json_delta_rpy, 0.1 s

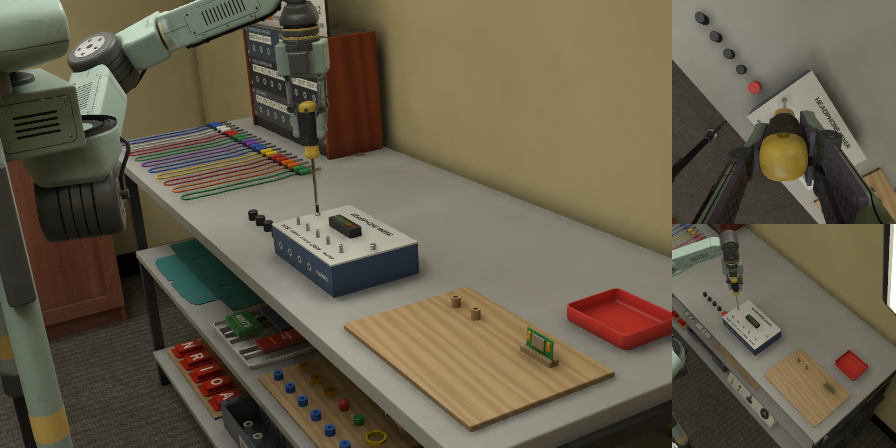R 663 136 227, 0 0 -100, 78 -62 0, 30. Base. Camera -8 -1182 576, 44 83 -34, 86 -50 -8

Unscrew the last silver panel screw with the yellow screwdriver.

{"arm": {"rotation": {"roll": -0.2, "pitch": -0.2, "yaw": -12.3}, "grip": 0.16}}
